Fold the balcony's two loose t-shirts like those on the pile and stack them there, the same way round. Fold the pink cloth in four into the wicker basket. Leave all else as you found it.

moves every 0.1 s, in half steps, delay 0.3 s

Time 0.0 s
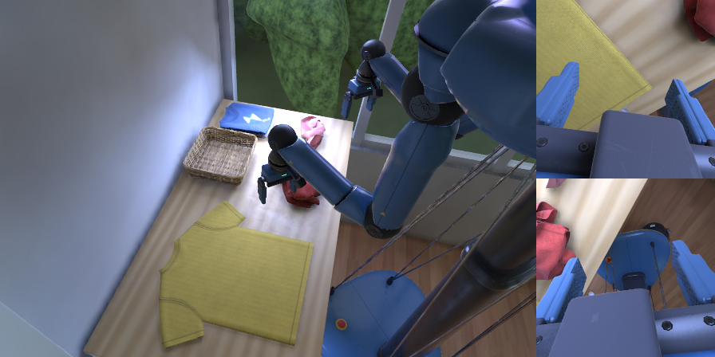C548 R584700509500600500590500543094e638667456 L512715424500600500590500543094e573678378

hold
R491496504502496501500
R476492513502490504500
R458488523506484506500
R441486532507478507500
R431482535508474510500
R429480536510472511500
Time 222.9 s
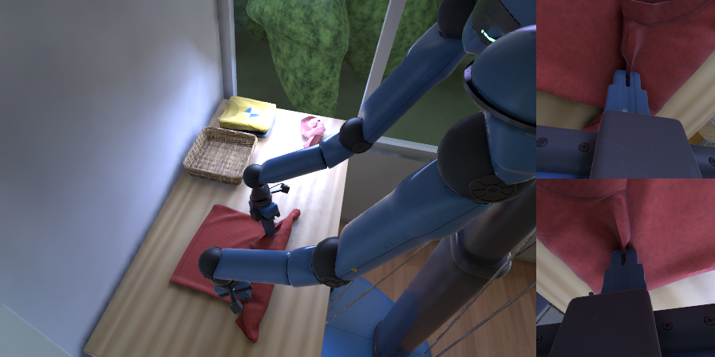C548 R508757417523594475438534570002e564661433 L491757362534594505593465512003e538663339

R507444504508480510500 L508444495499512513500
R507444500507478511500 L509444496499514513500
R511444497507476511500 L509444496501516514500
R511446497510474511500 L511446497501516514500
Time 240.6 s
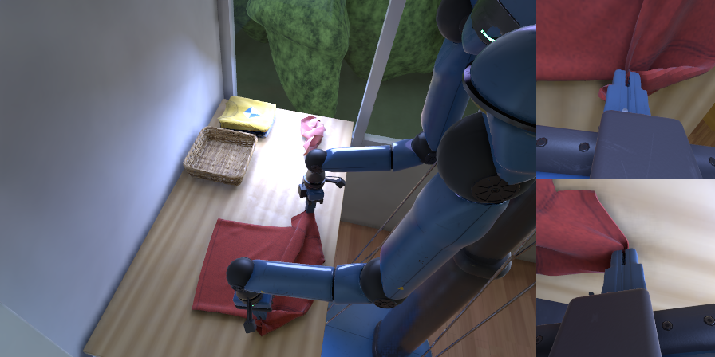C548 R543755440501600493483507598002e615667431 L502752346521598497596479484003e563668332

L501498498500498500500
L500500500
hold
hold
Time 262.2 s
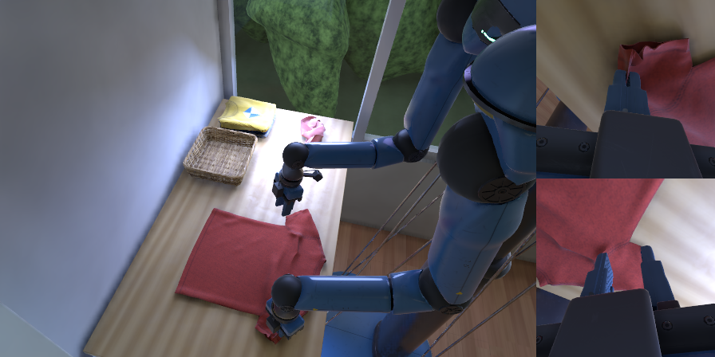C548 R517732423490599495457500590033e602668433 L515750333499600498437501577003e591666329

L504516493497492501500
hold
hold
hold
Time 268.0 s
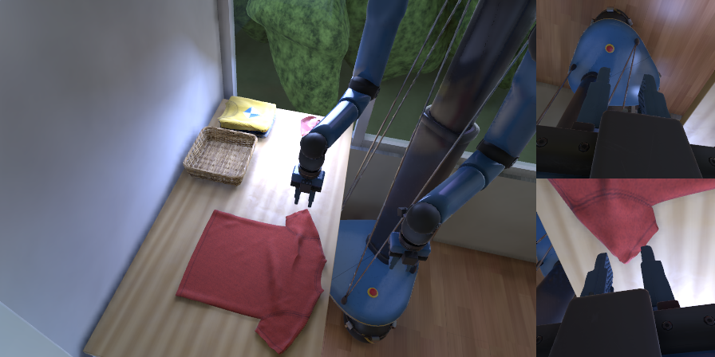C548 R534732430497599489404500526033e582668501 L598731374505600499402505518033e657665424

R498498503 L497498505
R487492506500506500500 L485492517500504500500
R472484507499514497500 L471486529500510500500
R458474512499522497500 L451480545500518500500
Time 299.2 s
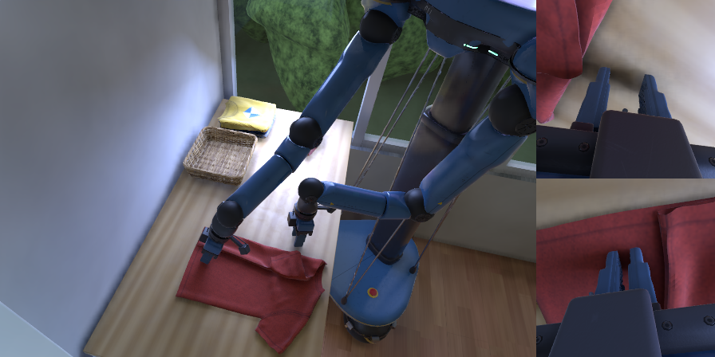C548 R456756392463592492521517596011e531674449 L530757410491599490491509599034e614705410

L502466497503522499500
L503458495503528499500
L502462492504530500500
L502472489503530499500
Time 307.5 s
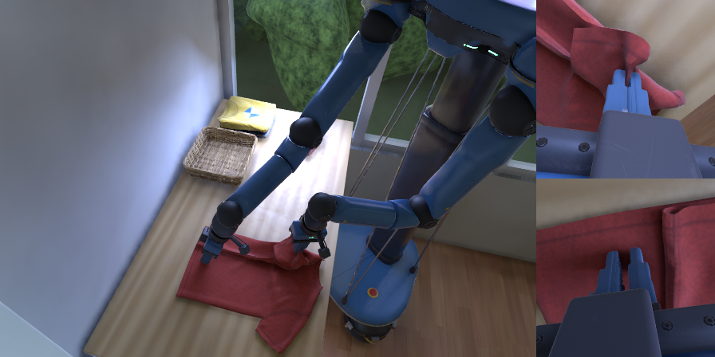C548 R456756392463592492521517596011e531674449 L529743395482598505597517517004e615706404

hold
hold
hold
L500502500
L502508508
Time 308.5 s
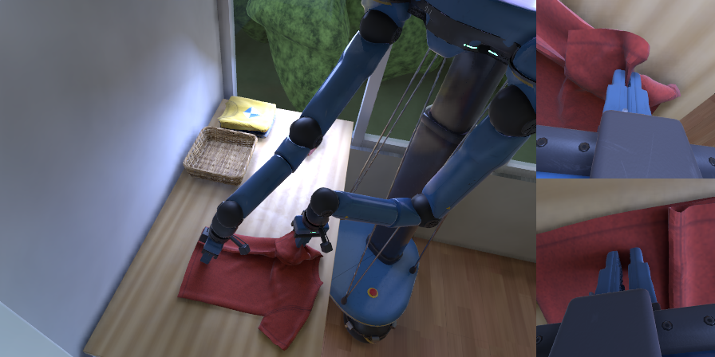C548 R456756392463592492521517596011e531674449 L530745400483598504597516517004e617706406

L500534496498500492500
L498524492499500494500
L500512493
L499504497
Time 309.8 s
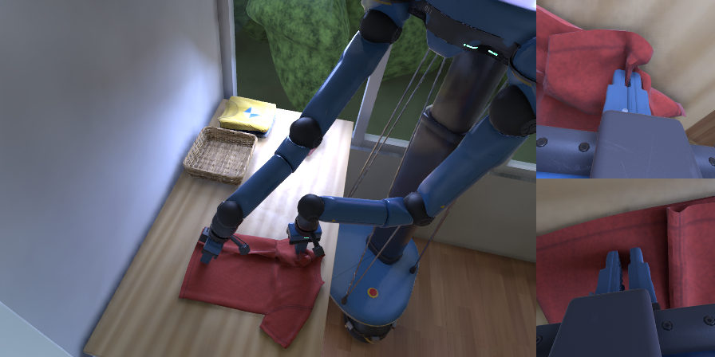C548 R456756392463592492521517596011e531674449 L531756400495600501598504517009e613705406

L498500499500500500515
hold
hold
hold
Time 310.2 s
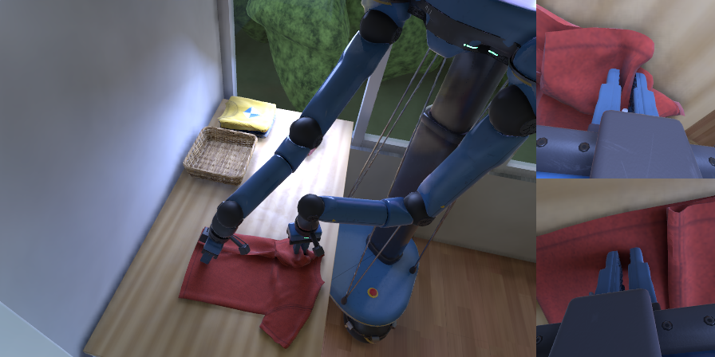C548 R456756392463592492521517596011e531674449 L531756400495600501598504517029e613705406

L500500500500500500506
hold
hold
hold
hold
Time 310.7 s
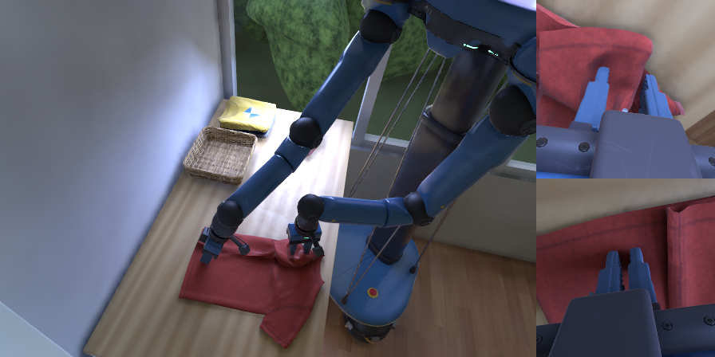C548 R456756392463592492521517596011e531674449 L531756400495600501598504517036e613705406

hold
L501484503
L501466503500498500500
L502452501501494503500
L503448502502490504500
L504458505503482502500
L501472506503476502500
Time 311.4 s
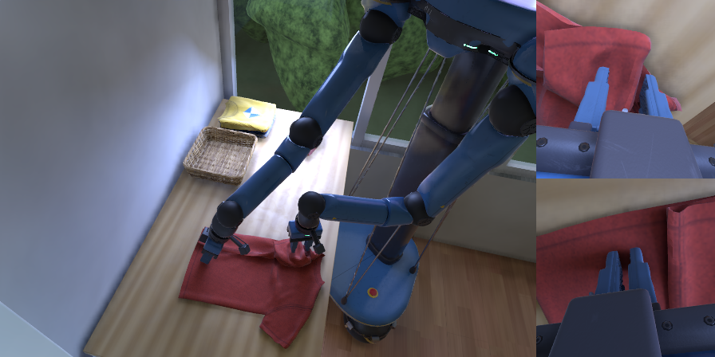C548 R456756392463592492521517596011e531674449 L531752401495600501598504518036e613705406

L500480507503472502500
L501482506504470500500
L501484506504470500500
L500486507503472502500
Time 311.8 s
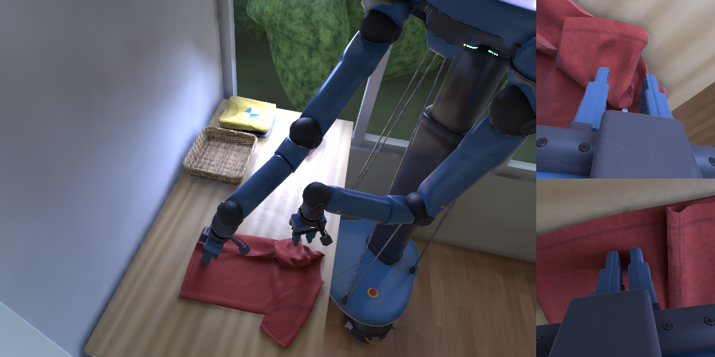C548 R456756392463592492521517596011e531674449 L532743402492600502594507533036e613705406

L502490508503472502500
L503492507503470502500
L502492508503470502500
L502494508503470502500
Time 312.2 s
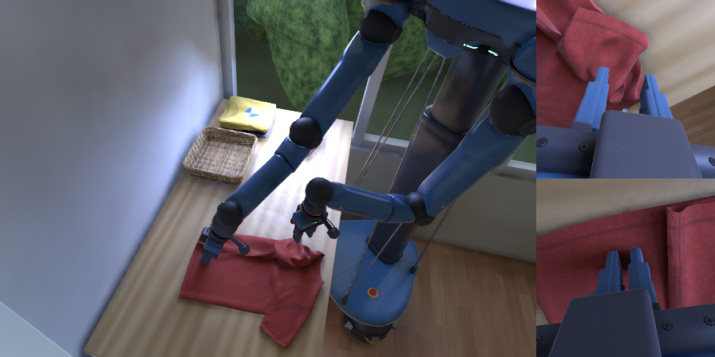C548 R456756392463592492521517596011e531674449 L532740403490599503586507551036e614705406

L500496507503470502500
L500498507503472502500
L500500507502472501500
L500502507502470501500
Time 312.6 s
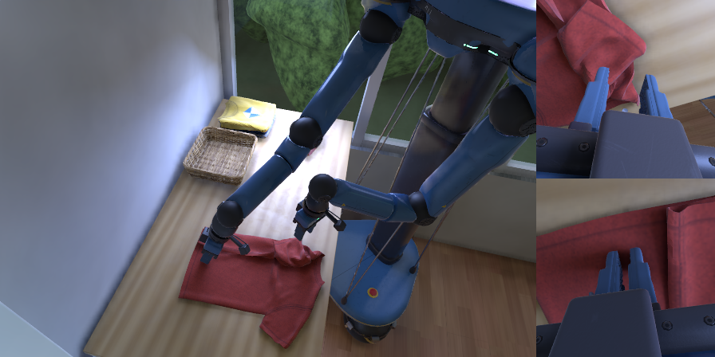C548 R456756392463592492521517596011e531674449 L533738405488599503571506570036e615706407

L500502507500470500500
L500500507500470500500
L500500507500470500500
L500502507500470500497
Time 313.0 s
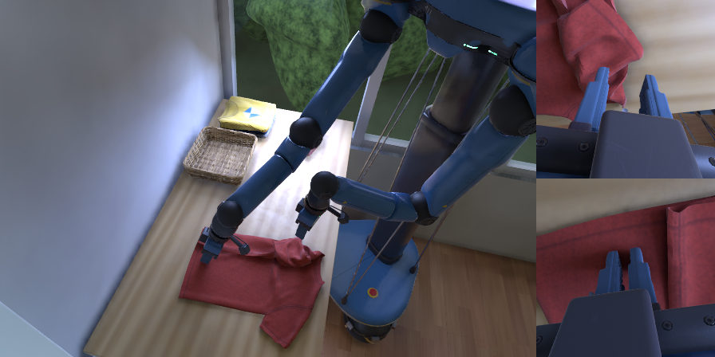C548 R456756392463592492521517596011e531674449 L533738407486599502551506586036e616706407

L502504508500470500500
L502506508500470500500
L499506509500472500500
L499508509500472500500
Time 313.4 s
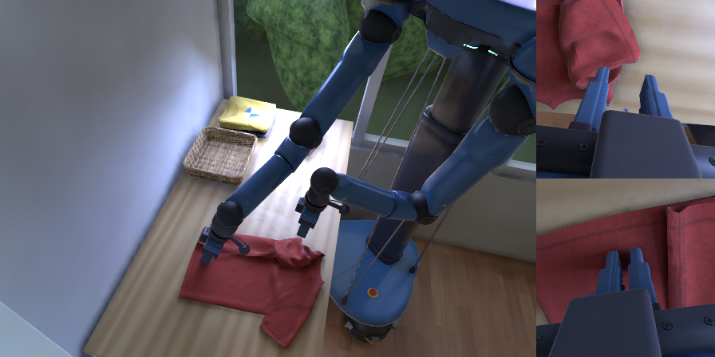C548 R456756392463592492521517596011e531674449 L533738408486599499533506594036e617706408

L499508509500470500500
L499510509500470500500
L500508507500476500500
L500506504500484500500
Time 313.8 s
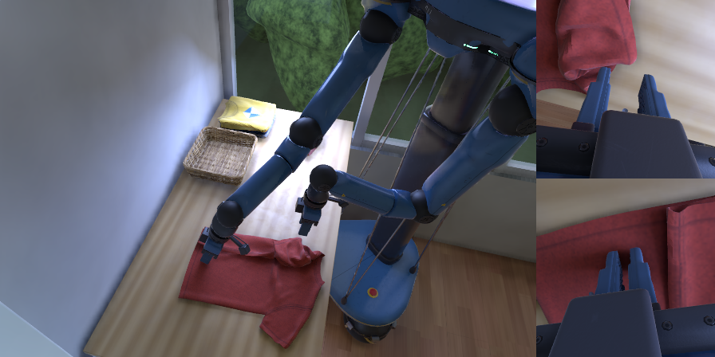C548 R456756392463592492521517596011e531674449 L533739410486599495511506599033e617706409

L501504503
L499502502502498501500
hold
L500500500500500500500
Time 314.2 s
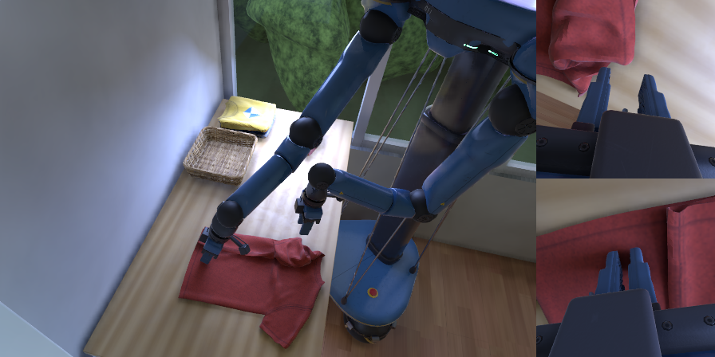C548 R456756392463592492521517596011e531674449 L533741412488599493492506599033e617706410

L498500499
L493508496499498497500
L488518493499496494496
L483530490498494492500
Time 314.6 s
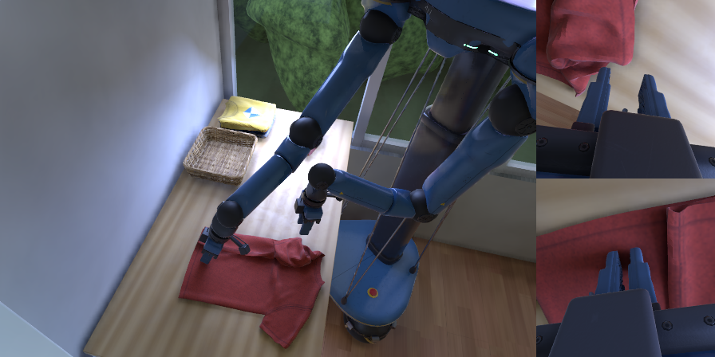C548 R456756392463592492521517596011e531674449 L533741412487599493491506599033e617706410

L482540487498494492495
L489546491499494494500
L496544495499496497500
L500538496
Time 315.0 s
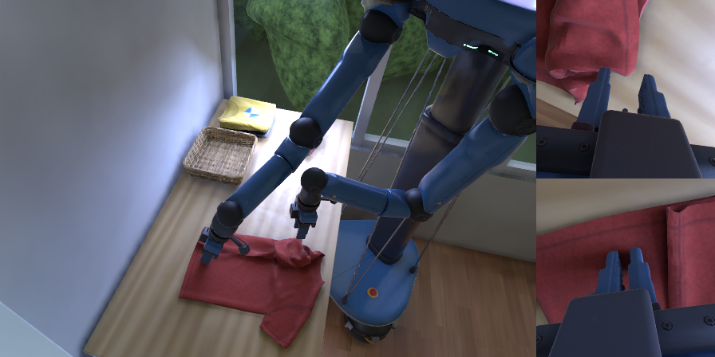C548 R456756392463592492521517596011e531674449 L530748410493599491488508599028e612705410

L499528497
L500514500
L500504500
hold
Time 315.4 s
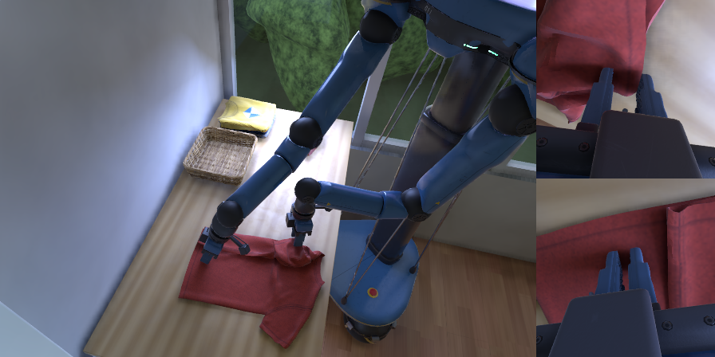C548 R456756392463592492521517596011e531674449 L529756409495599491486508599028e612705409

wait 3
L500502500
L500504500
L498504499
L498504499
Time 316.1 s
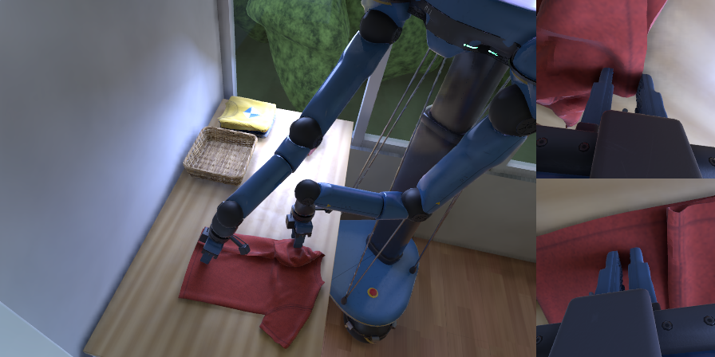C548 R456756392463592492521517596011e531674449 L529757409495599491486508599028e612705409

L500502500500500500494
L500502500
hold
hold
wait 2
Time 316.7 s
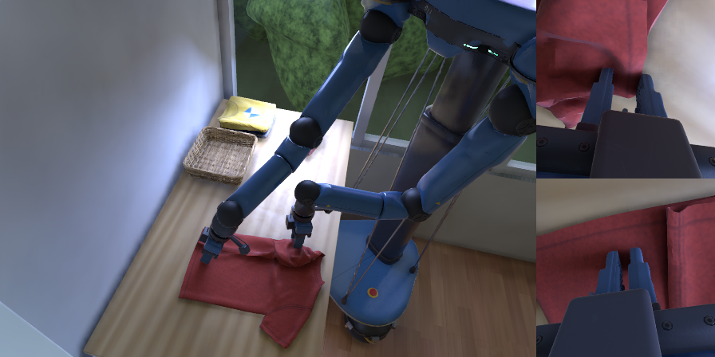C548 R456756392463592492521517596011e531674449 L529758409495599491486508599028e612705409

L500504500500500500495
hold
L500502500501500498496
hold
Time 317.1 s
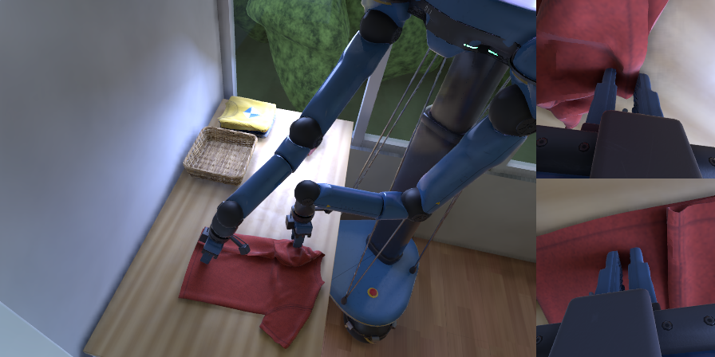C548 R456756392463592492521517596011e531674449 L529758409495599491486508599022e612705409

L500502500500500500496
hold
L500504500500500500497
hold
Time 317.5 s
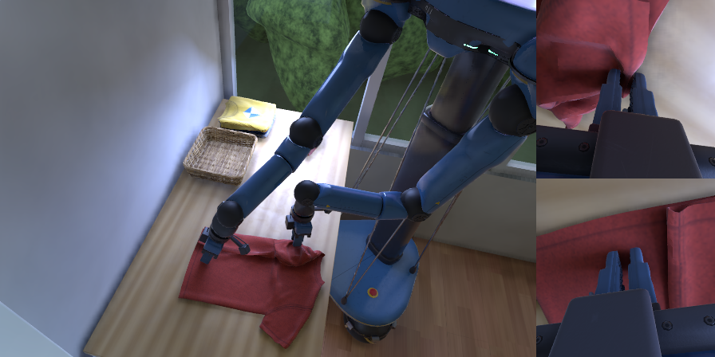C548 R456756392463592492521517596011e531674449 L529758409495599491486508599010e612705409

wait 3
L501502498
hold
hold
L500504500
hold
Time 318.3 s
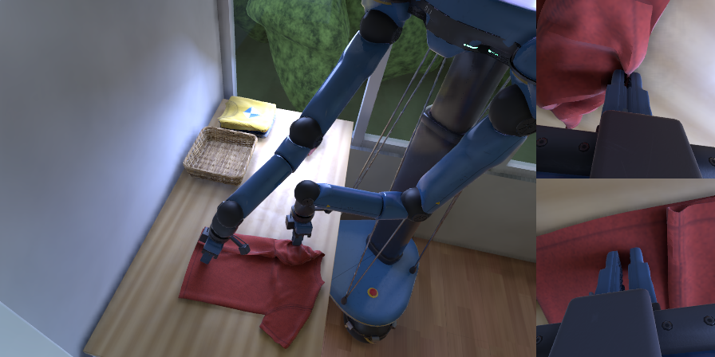C548 R456756392463592492521517596011e531674449 L529758409495599491486508599005e612705409

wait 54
L501494503502498504500
L500482507505498510500
L501466514509496515500
L502456520512494519495
L504456524514492520500
L505456526515492518500
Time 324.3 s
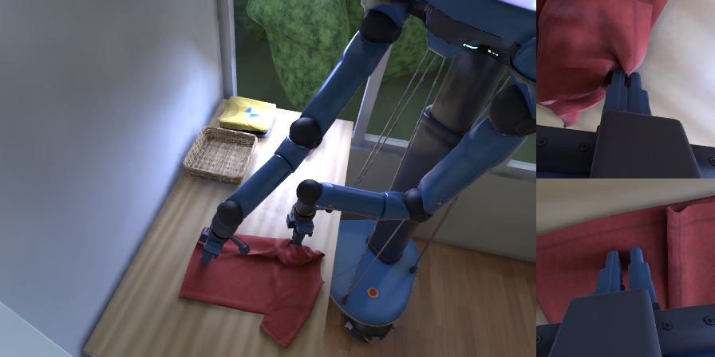C548 R456756392463592492521517596011e531674449 L529756410491599493485506599005e614705409

L506458529515492518500
L506460532513492517500
L508462533514492516500
L509464536514492516500
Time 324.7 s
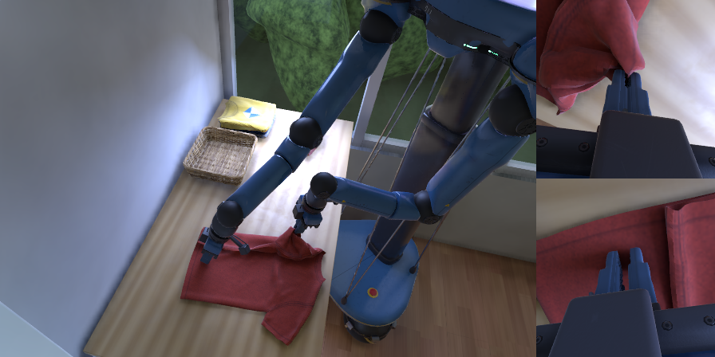C548 R456756392463592492521517596011e531674449 L530745415475597503479492597003e623707409

L509468539514492516500
L510472541514492516500
L507480535512494512500
L506486525507496507500
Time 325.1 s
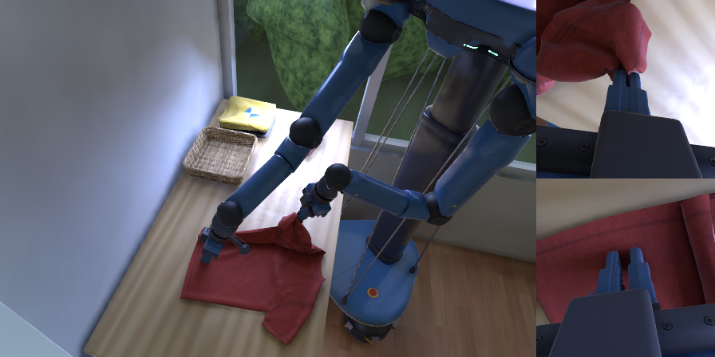C548 R456756392463592492521517596011e531674449 L532736423463592510475479594003e630708409

L502492513504498505500
hold
hold
hold
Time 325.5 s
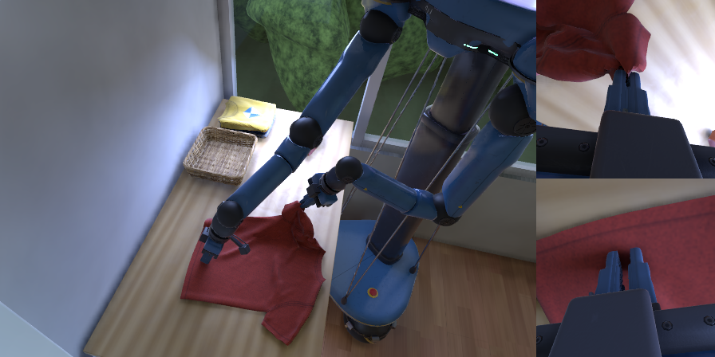C548 R456756392463592492521517596011e531674449 L534732429456589515473471592003e634708409

hold
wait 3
R501490506501500498503
R502474508500500496509
R501460514501500494500
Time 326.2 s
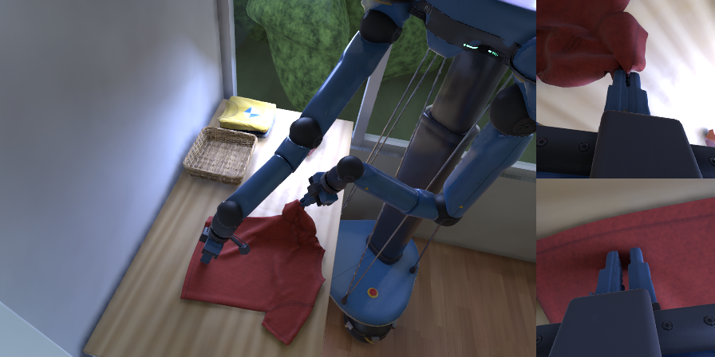C548 R456756392463592492521517596011e531674449 L534732430455588515473470592003e634708408

R503454523501500494512
R505458534501498491500
R505464541500496488504
R504470551501496487500
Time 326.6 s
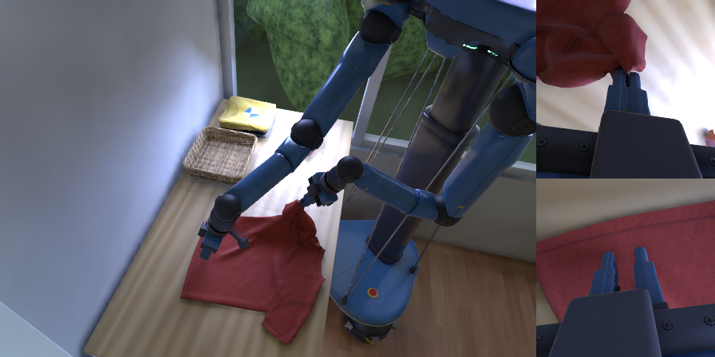C548 R457749395466594493521515597024e533680454 L534732430455588515473470592003e634708408

R504476559503496488504
R506484562503498488500
R506490562501498487500
R507496561500496488500
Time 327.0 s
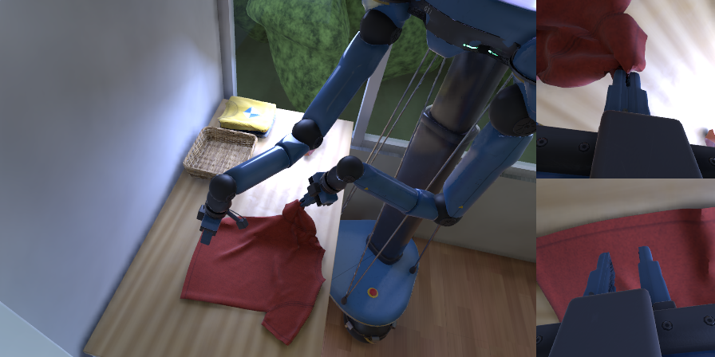C548 R458742406475597492520513597032e534685461 L534732430455588515473470592003e634708408

R508500559500496488503
R508506559500496488500
R508508556500498488500
R507510546501498491500
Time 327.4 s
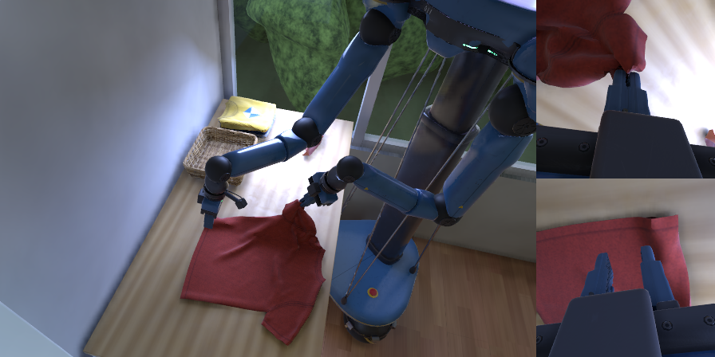C548 R459741418483598492518511598035e535688467 L534732430455588515473470592003e634708408

R505510534500498493500
R504506517
R502500504
hold
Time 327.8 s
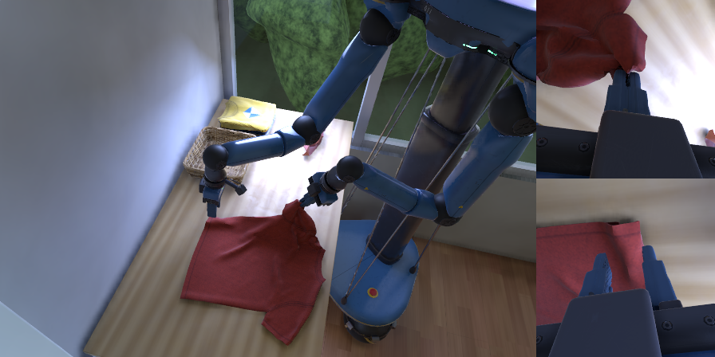C548 R461743429491599492517510598035e535691473 L534732430455588515473470592003e634708408

hold
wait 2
R499510502500498500497 L500508507499496497500
R499522502500496500500 L501516514499494494500
R501532503500494500500 L499526521499492490500
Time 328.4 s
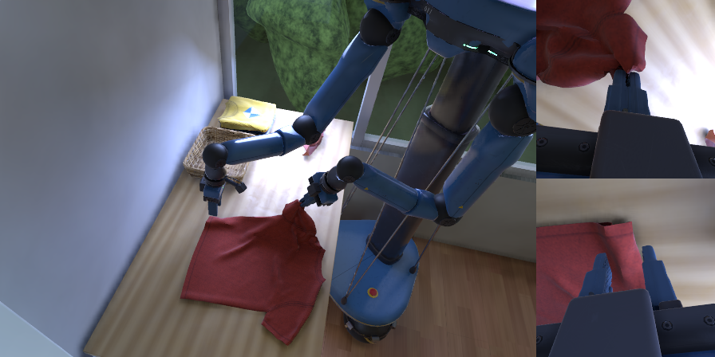C548 R461743430492599492517510598035e536692474 L534732430455588515473470592003e634708408

R501540503501494503500 L499534525500490488500
R501542503501496503500 L499538525498490487500
R500538500500498500494 L500540523498492487500
R500528500 L500532519499494490500
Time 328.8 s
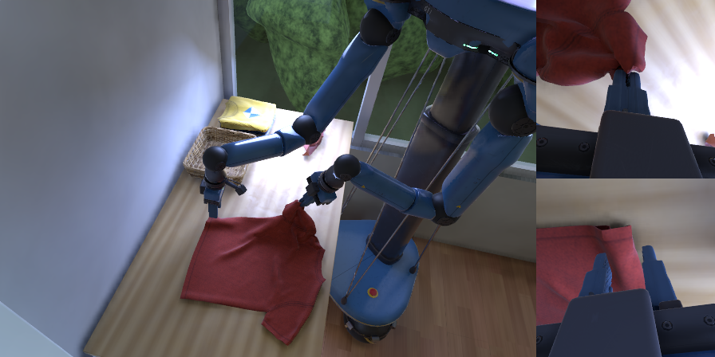C548 R461749431492599491514510599032e536692474 L534737433459591512467473590003e631708409

R500518500 L502522513500496493500
R500510500 L501510506
L501502503
hold
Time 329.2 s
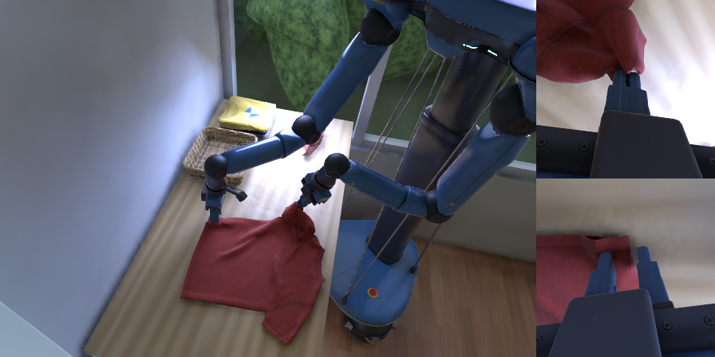C548 R461756431492599492512509599026e536692474 L534745438466594509459477588003e628708411

hold
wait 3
R501502498
hold
R500502500
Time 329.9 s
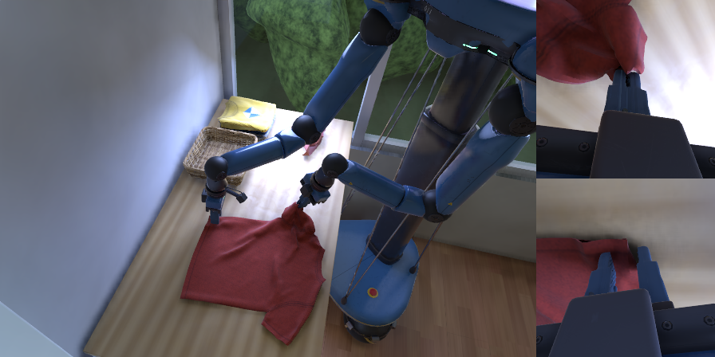C548 R461757431492599491512509599026e536692474 L534746439467594509459477588003e628708411

hold
R500502500500500500494
hold
R499502497500500500490
